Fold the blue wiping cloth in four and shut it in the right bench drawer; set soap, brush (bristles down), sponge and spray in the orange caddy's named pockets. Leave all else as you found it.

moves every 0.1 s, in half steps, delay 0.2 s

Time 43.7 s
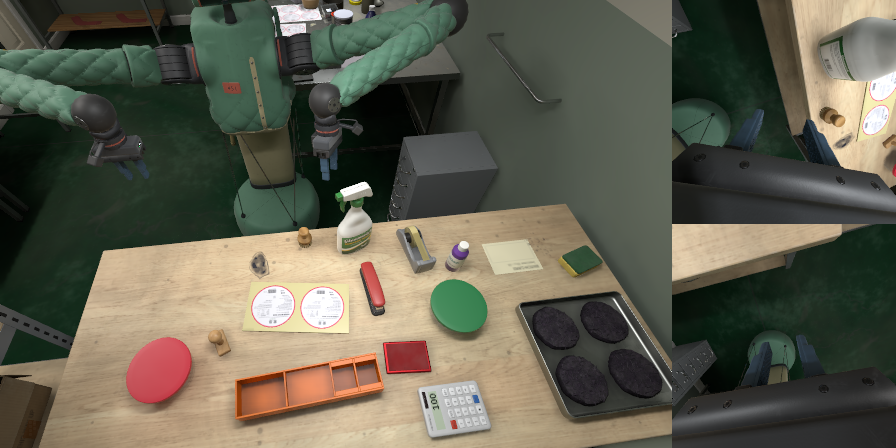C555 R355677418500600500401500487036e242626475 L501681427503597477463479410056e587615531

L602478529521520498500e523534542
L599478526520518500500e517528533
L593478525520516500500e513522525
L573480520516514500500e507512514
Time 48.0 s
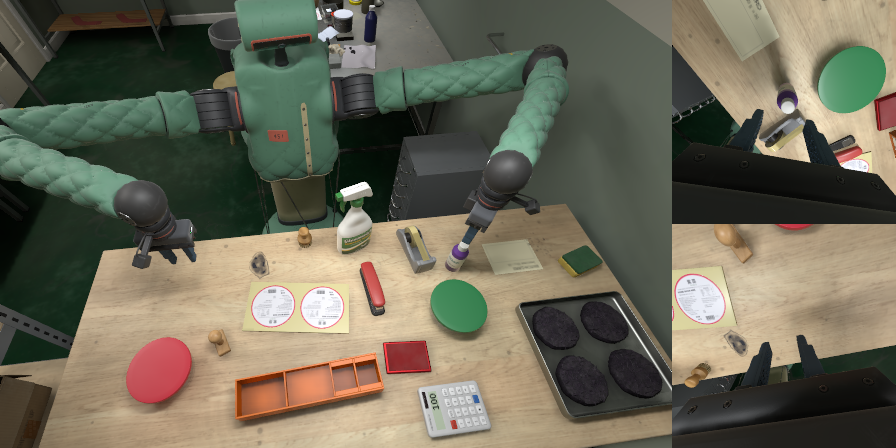C555 R407677348499600500401499487036e293625406 L586675367500600500443500418056e646626479

hold
hold
hold
hold
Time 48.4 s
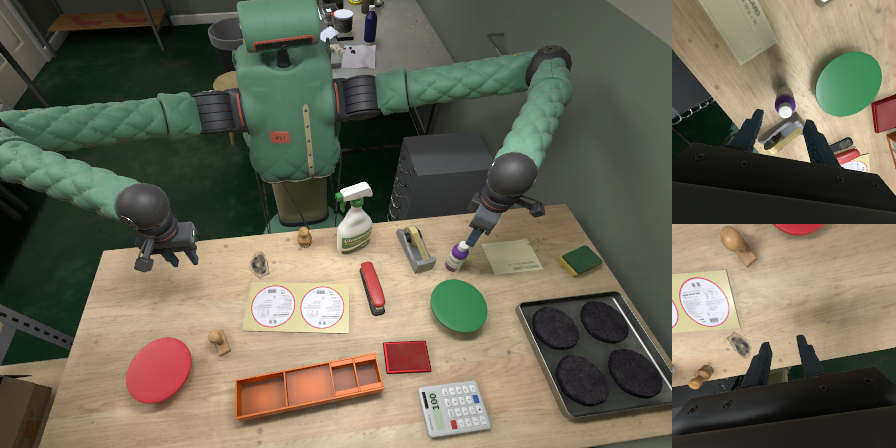C555 R408676347500600500401500487036e295625404 L587674366500600500443500418056e648626477

hold
hold
hold
L497500503500500500514
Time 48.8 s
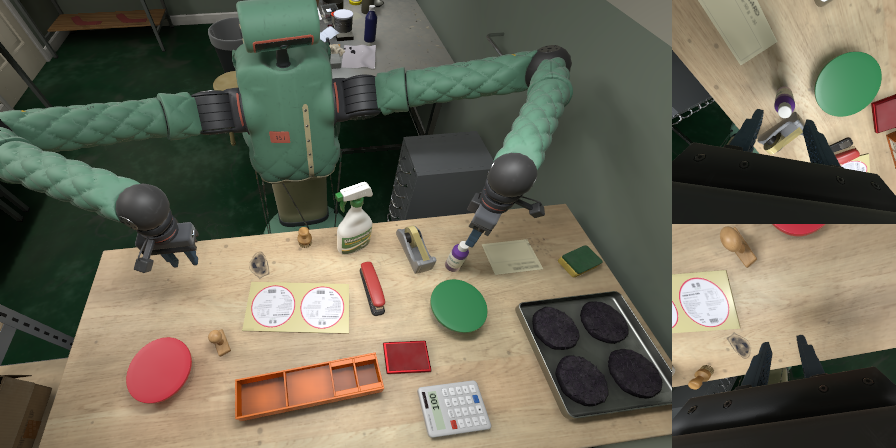C555 R408677347500600500401500487036e295625403 L587675365500600500443500418056e648626477

L491518504
L487540503
L489554502e504528480
L495560503e506538481
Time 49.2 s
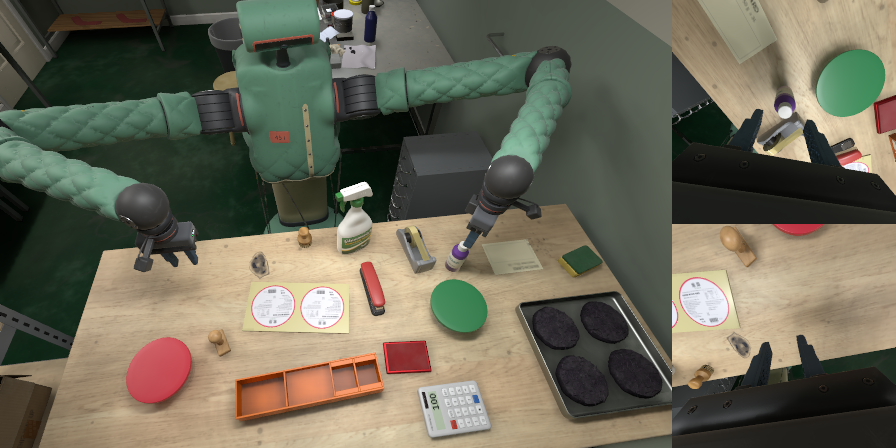C555 R408677347500600500401500487036e295625404 L586679366500600500443500418070e648627476

R500498502 L499560504e505528487
L500554502
L498552502
L498542502
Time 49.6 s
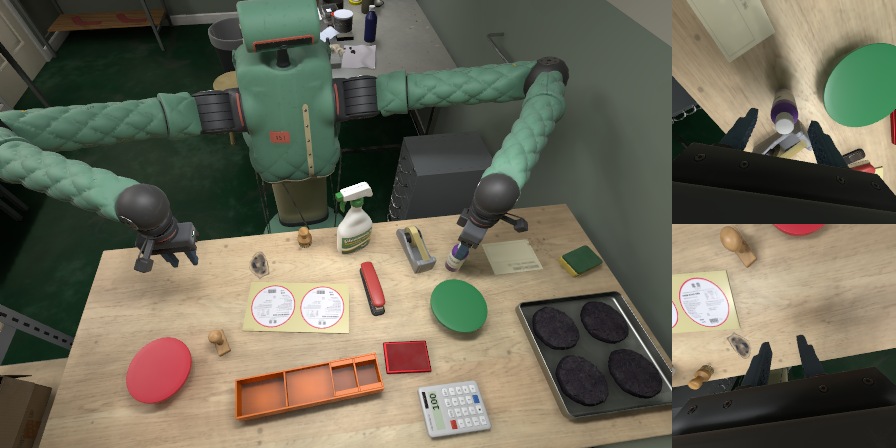C555 R408677347500600500401500487036e295625403 L585691366500600500443500418070e649633476

L497526503
L500508502
hold
hold
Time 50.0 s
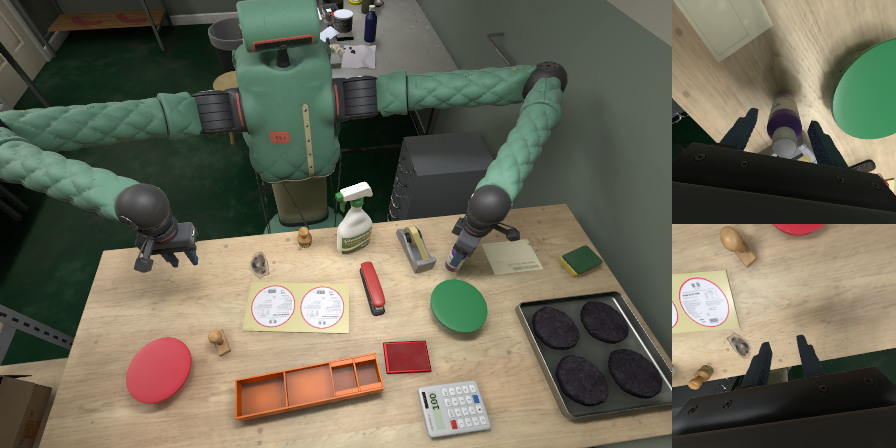C555 R408677347500600500401500487036e295625404 L585699366500600500443500418070e650636475

hold
L498496502500500500460
L498498502500500500460
L500498502500500500460
L500496502500500500460
L500496502500500500460
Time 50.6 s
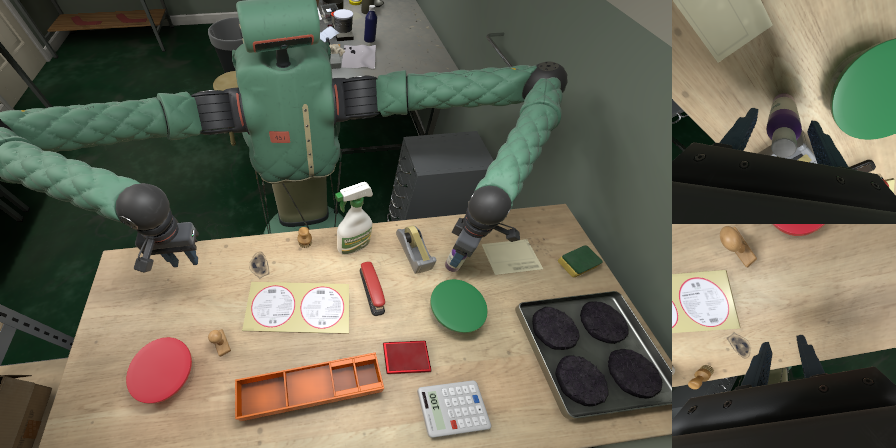C555 R408677347500600500401500487036e295625404 L585700366500600500443500418056e650636475

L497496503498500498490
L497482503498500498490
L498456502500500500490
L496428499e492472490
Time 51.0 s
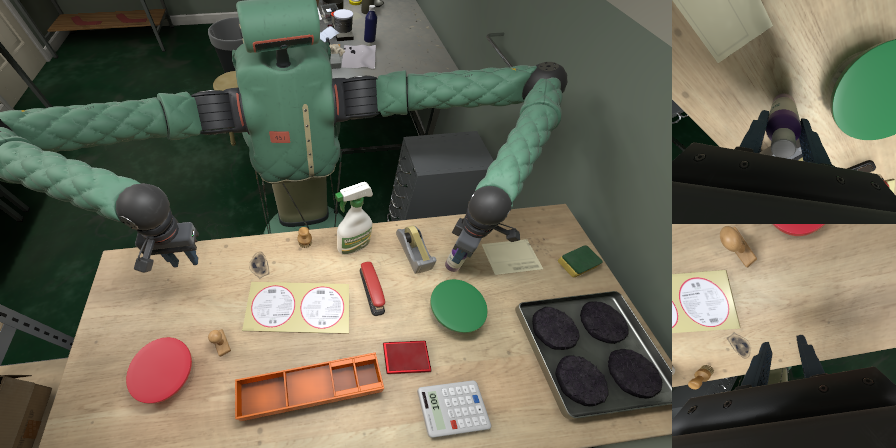C555 R408677347500600500401500487036e295625404 L585700366500600500443500418042e650636475

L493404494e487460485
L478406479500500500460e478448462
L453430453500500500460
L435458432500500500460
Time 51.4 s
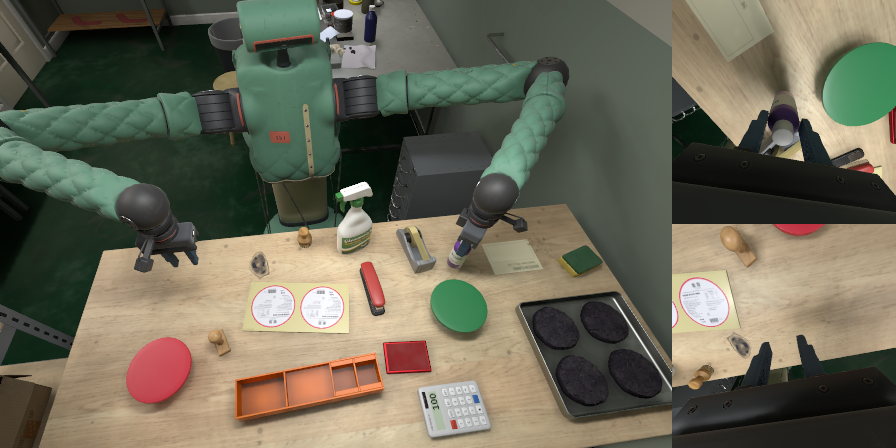C555 R408677347500600500401500487036e295625404 L584684365500600500444499417043e648629473

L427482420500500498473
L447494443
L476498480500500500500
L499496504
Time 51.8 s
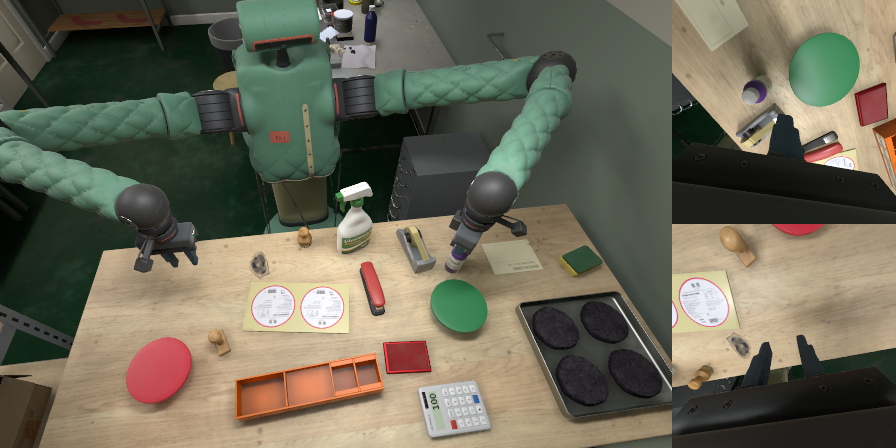C555 R408677347500600500401500487036e296625403 L571676350501600500443501418000e640619456

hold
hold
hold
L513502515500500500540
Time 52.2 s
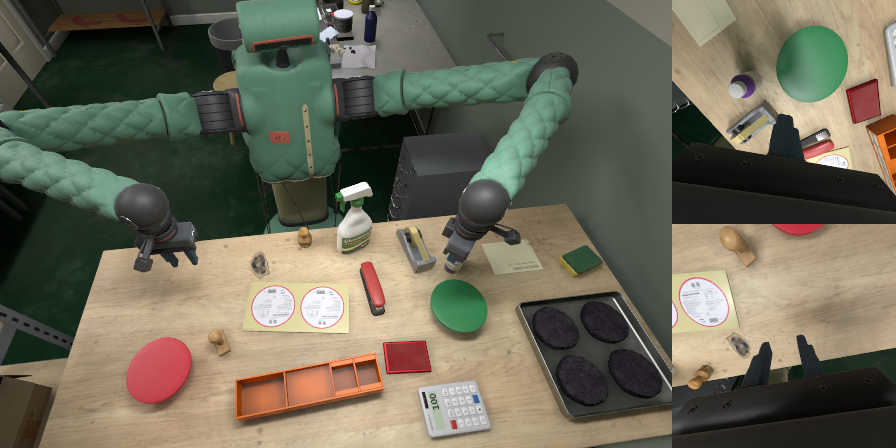C555 R408676347500600500401500487036e295625404 L570676349500600500444500417000e639620456

L531504536500500500540
L548506552500500500540
L555508559500500500540
L550508552500500500540e522526550
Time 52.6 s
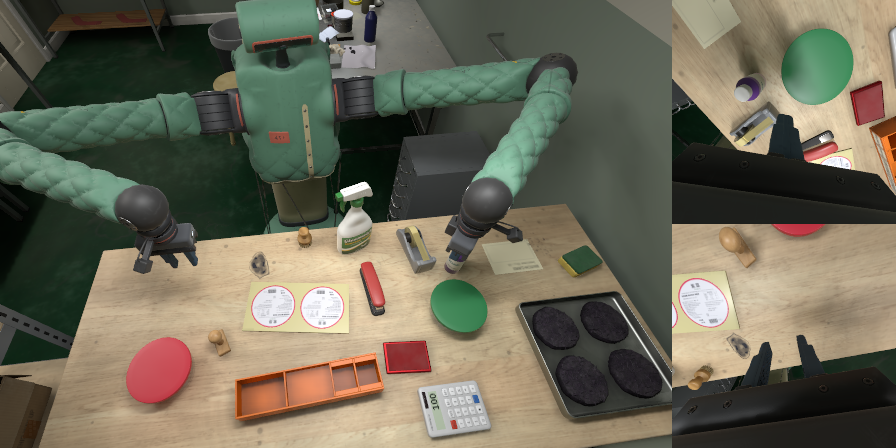C555 R408677347500600500401500487036e295625404 L573677352500600500444500417006e642622460

L536508539500500500524
L520504521
hold
L499496504
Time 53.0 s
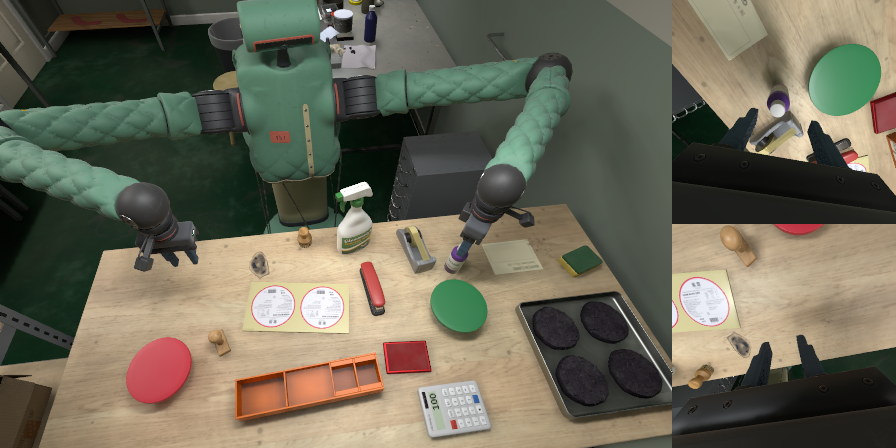C555 R408676347500600500401500487036e295625404 L584680363500600500444500417070e648629473

hold
hold
R499496504
L500500502
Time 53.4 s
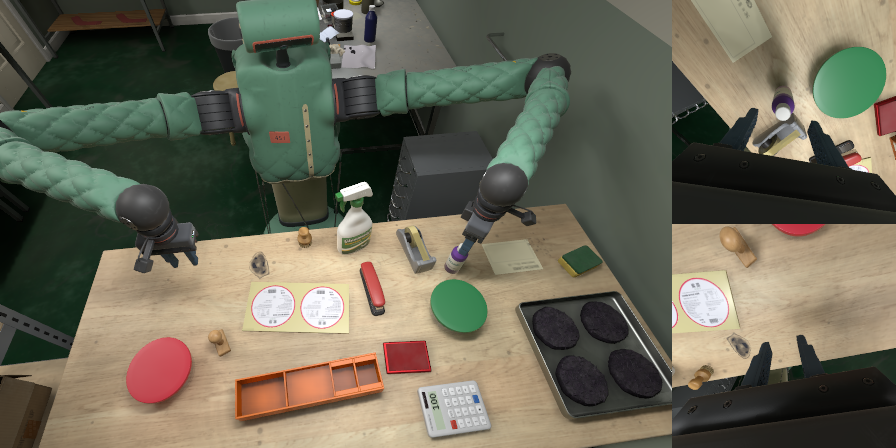C555 R408677347500600500401500487036e295625403 L585680364500600500444500417070e648630474

L499522506
L498544508
L498558508
L499562504e501512488
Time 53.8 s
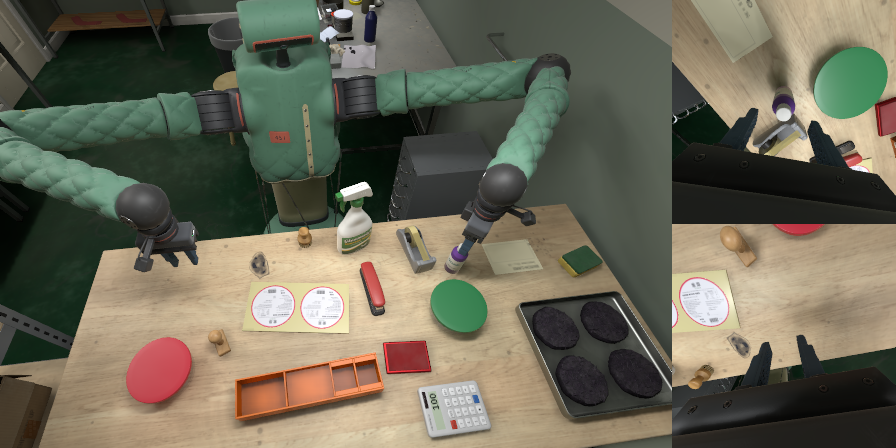C555 R408677347500600500401500487036e295625403 L585682364500600500444500417070e648630474

L499558504
L498550502
L498532502
L500510502
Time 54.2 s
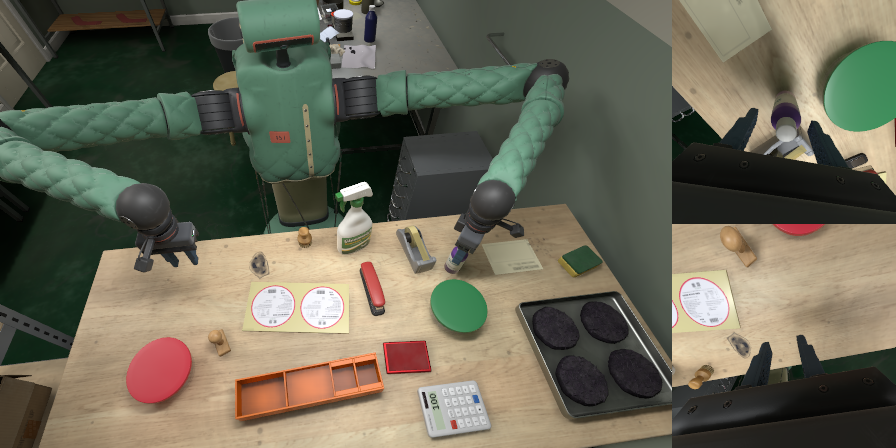C555 R408677347500600500401500487036e295625404 L585696365500600500443500418070e649635473

L500500502
hold
hold
hold
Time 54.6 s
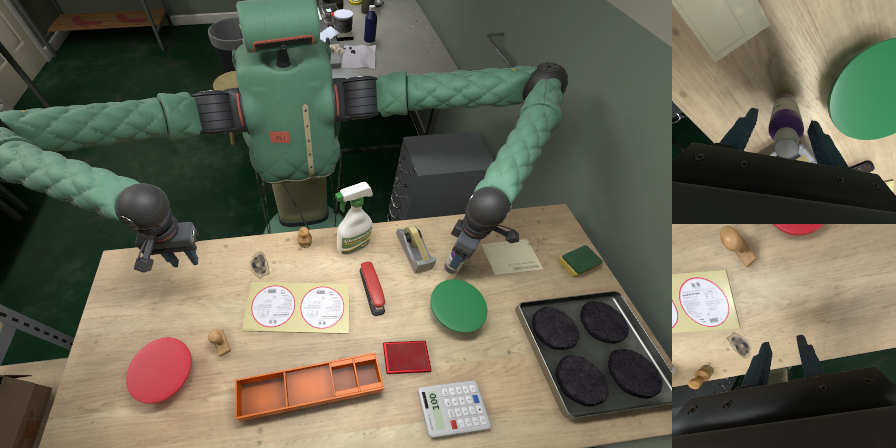C555 R408677347500600500401500487036e295625404 L585700365500600500444500417070e649636473

L498496502500500500460
L498496502500500500460
L500496502500500500460
L499496504500500500460
L499498504500500500460
L500498502500500500490
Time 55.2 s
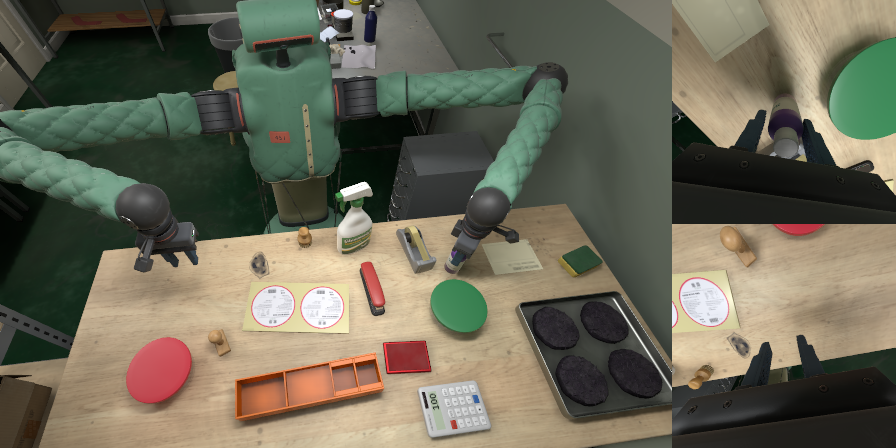C555 R408677347500600500401500487036e295625404 L585699365500600500443500417042e649636473

L500498502500500500490
L500498502500500500490
L498484502
L498458502
L496428499e492474490
